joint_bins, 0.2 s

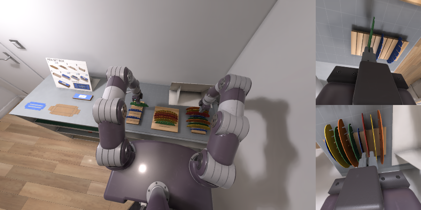R joints 12 56 8 87 0 29 -102, 501 -281 114, -1 0 -100, 100 0 -1, 10. L joints 8 45 29 75 -1 31 -97, 504 253 116, 0 1 -100, -100 0 0, 1. Torso joints 890. Base. Camera 14 11 872, 54 8 -84, 15 -99 0

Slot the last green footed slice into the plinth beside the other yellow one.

128 128 128 128 128 128 128 27 109 119 129 135 128 129 147 1 128 128 128 128
